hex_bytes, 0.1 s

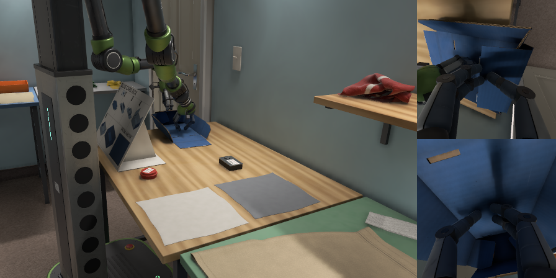R -121 515 1727, -19 93 32, -95 -10 -28, 16, tips 0 -17 146, 12 14 146, -12 17 146. L -199 429 1786, 18 92 -34, -39 38 84, 5, tips 0 9 142, 12 -16 147, -12 -10 145. Base. Camera 537, 1 32 95, 100 -3 0

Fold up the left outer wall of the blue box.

800800800800800800C468008008008008008008008008007FD7F97FE75A81781DE358008008008007F38028007EF802800800800
